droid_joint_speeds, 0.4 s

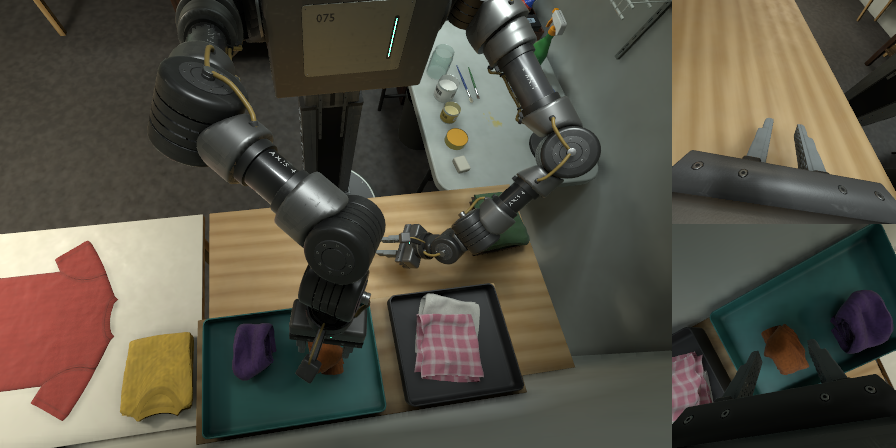R joints 113 5 -119 62 -71 15 -17, 699 -148 1190, 29 -9 -95, -28 -96 1, 64. L joints 77 23 -123 86 -25 26 -141, 440 67 883, -33 -61 -72, -88 47 0, 30. Torso joints 864. Base. Camera 734 -165 1831, -37 11 -92, 16 99 5

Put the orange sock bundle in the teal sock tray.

[-0.06, -0.06, -0.04, -0.16, 0.00, 0.04, -0.02, 0.41, 0.00, 0.00, 0.00, 0.00, 0.00, 0.00, 0.00, 0.72, 0.000, 0.000, 0.000, 0.000]
